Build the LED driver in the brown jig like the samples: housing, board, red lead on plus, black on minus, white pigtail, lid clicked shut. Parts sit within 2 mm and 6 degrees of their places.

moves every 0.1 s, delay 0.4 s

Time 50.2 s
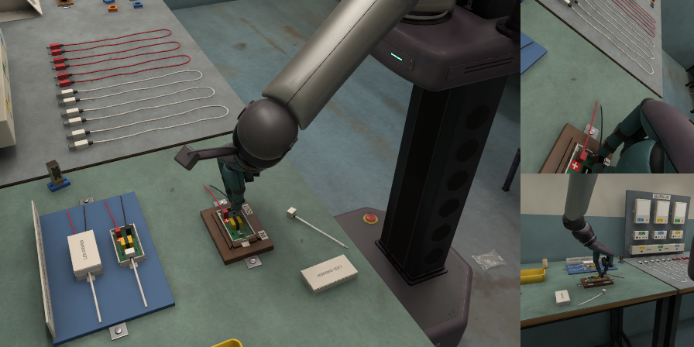C539 R489640410500600500465500594001t514534625i516555626m506544569r490541561l478540555e559530418

R499505504
R500506503
R500506502
R501505501
R500502501
hold
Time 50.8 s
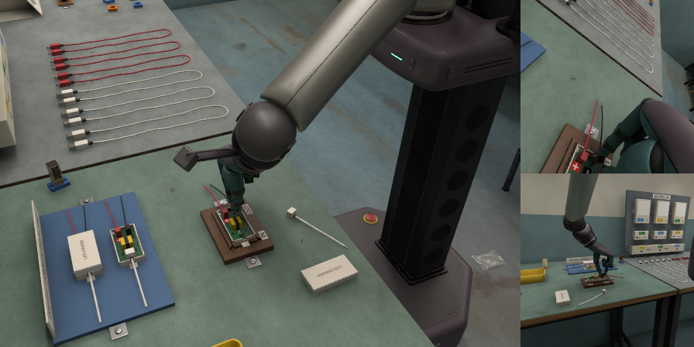C539 R488641410500600500467500594001t514534625i516555626m506544569r490541561l478540555e558532418

hold
Rt501507498m500500499
Rt501504499i501497499m500500501r500500501l501499501
Rt501500499i500504499m500499504r500500502l501499503
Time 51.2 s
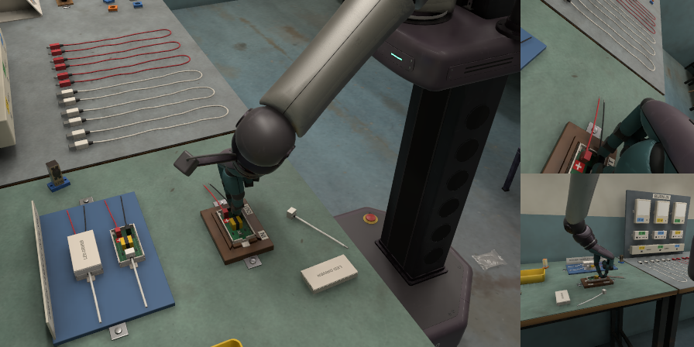C539 R488643410500600500467500594001t514534625i516555626m506544569r490541561l478540555e558533417

Rt501498499i499507499m500500505l500499504
Rt501497500i499507499m500500504r500500502
Ri499507499r500500502
Rt500499500i500503500
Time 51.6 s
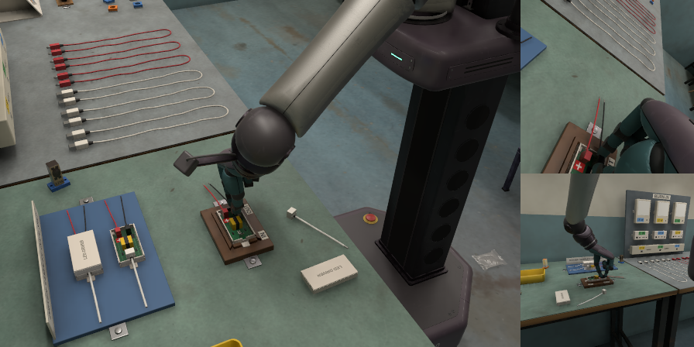C539 R488643410500600500467500594001t515534625i516556626m506544570r490541562l479540556e558533417

Ri500501500r500500502
R501498501
R501494501
R501490501
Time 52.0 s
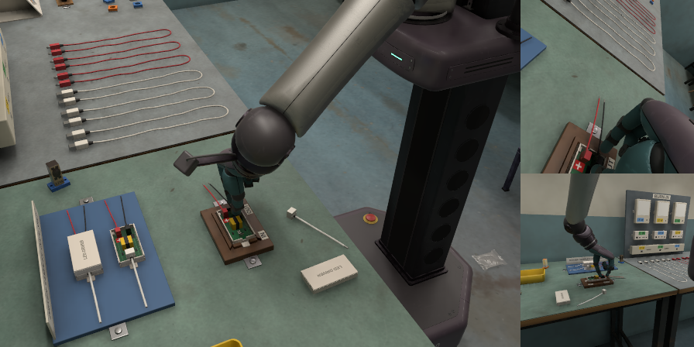C539 R488643410500600500467500594007t515531624i515563625m506544574r490541564l478539559e558533417

R500490501
R500494501
hold
hold
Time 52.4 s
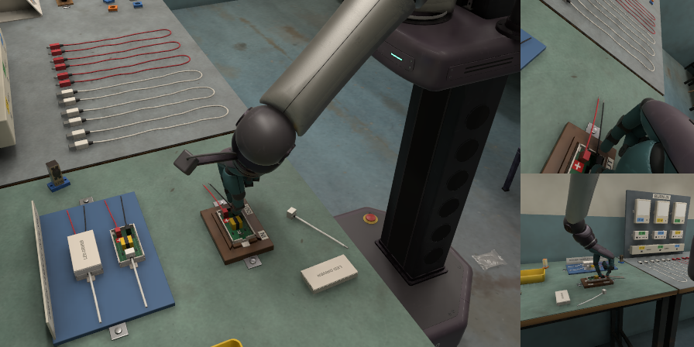C539 R488641410500600500467500594007t515531624i516563625m506544574r490541566l478539559e558532418

R504498494494500498500
R507497489489500497500
R506498489490500497500
R504502495
R502506499
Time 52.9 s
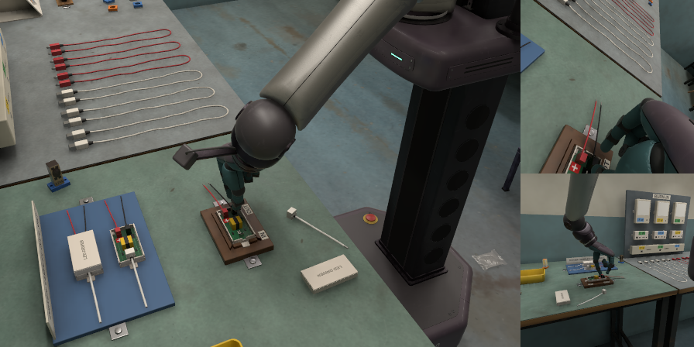C539 R488640410500600500467500594007t515531624i516563625m506544574r490541566l478539559e558530418

R501509500
R501511501
R501514500i499501501
R501514500i499503502
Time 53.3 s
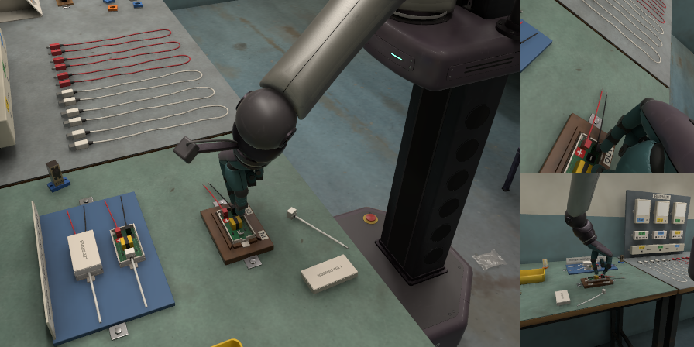C539 R490640406503599490467510594007t515531624i516563625m506544574r490541566l478539559e557528420

R501513498
Ri499507503
hold
Ri498509503
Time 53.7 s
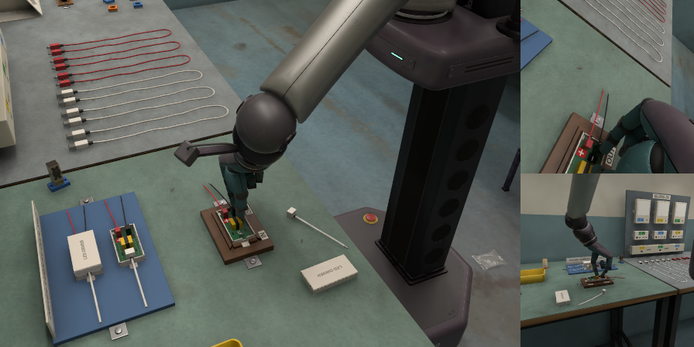C539 R490641407503600491467509594005t515531624i516558623m506544574r490541566l478539559e557529419

R502511497499500499500t500497500i498513503
R501504499504500501500i498515503
R501495500508500502500i498516503
R502488503508497502500i498515503
R503482505505492501500i498513502
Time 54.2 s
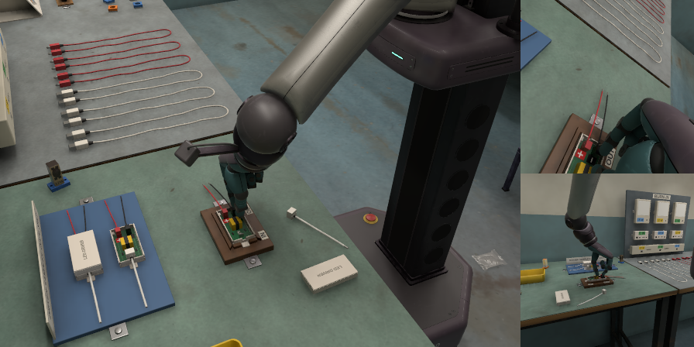C539 R490641407502600492468509594004t515531624i516558624m506544574r490541566l478539559e557529419

R507480505501482501500i500497499
R511483504500472500500i501492498
R516488504500461500500i501491498
R518492505500454500500
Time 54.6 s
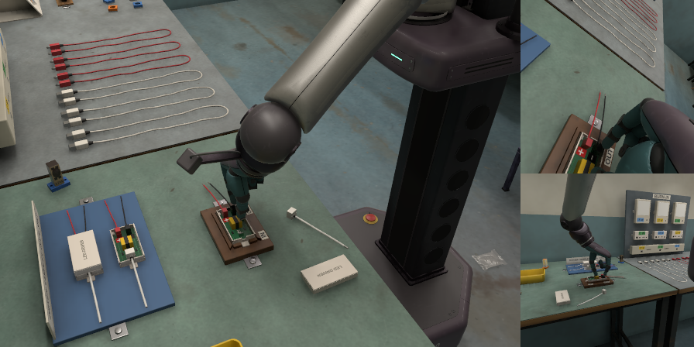C539 R490639407500600499466501594015t515529624i514573627m506544574r490541566l478539559e561530418

R520494505500449500500i500498500
R521496505500447501500
R521498505500446501500
R521499505500446500500
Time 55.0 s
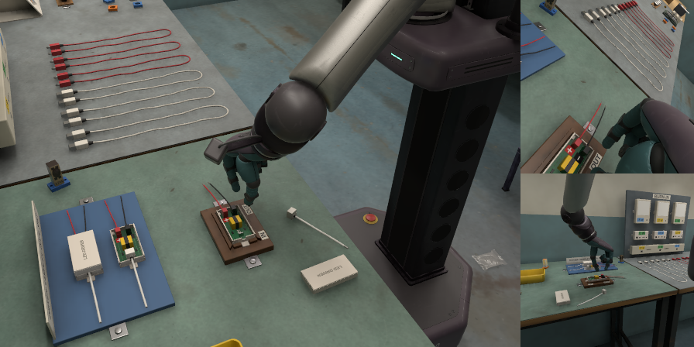C539 R494634408500600500436500577012t515528624i515567625m507544574r490541566l478539559e570520422

R521501505500447500500
R521502505499447500500
R522504505499447500500e525517490
R522505505499447500500e518524484
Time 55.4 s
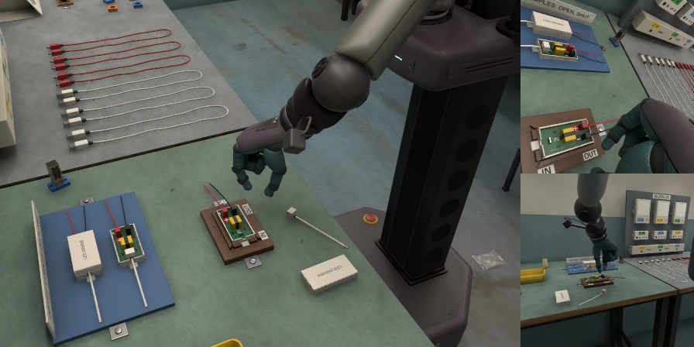C539 R500633410500600500403500523011t515529624i515566625m507544574r490541566l478539559e580512428

R520508504499452499500e508529481
R516512504499459499500
R511516503499471500500
R506518502499482500500
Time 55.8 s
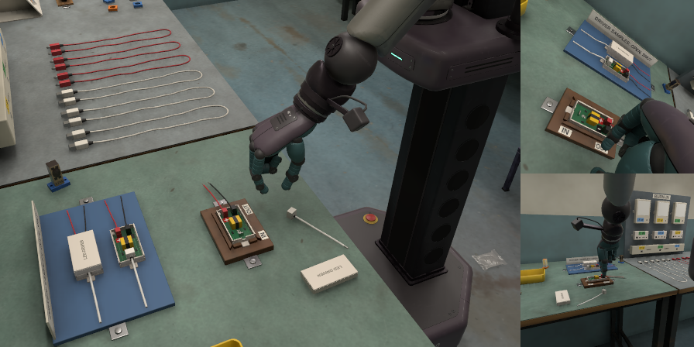C539 R506634411500600500405500468011t515529624i515566625m507544574r490541566l478539559e586513427

R503513501
R501507500
hold
R500500501
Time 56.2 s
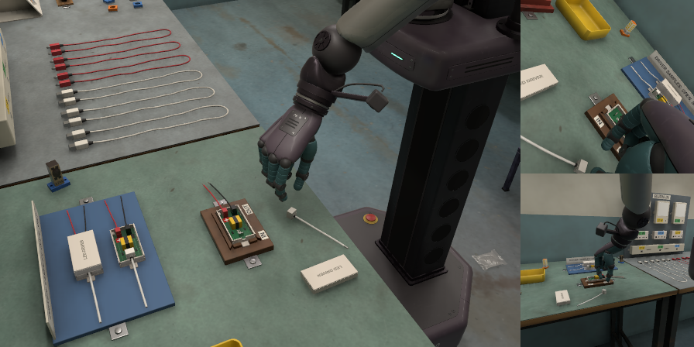C539 R513638412500600500435500424011t515529624i515566625m507544574r490541566l478539559e587525419

R500500501500500500500
hold
hold
R500507501
